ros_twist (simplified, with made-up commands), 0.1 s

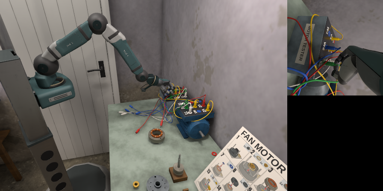R 630 -382 144, 21 -74 -64, 98 20 9, 0, tips 14 41 103, 20 48 105, 6 45 63. Base. Camera -112 -967 657, 56 67 -49, 75 -66 -3

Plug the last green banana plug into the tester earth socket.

twist: {linear: {x: 0.001, y: -0.002, z: -0.015}, angular: {x: 0.00, y: 0.00, z: 0.00}}
gripper: {position: 0.000}
thumb: {thumb_x: 0.000, thumb_y: 0.000, thumb_z: 0.000}
index: {index_x: 0.000, index_y: 0.000, index_z: 0.000}
middle: {middle_x: 0.000, middle_y: 0.000, middle_z: 0.000}
cmd_vel: {linear: {x: 0.000, y: 0.000}, angular: {z: 0.00}}
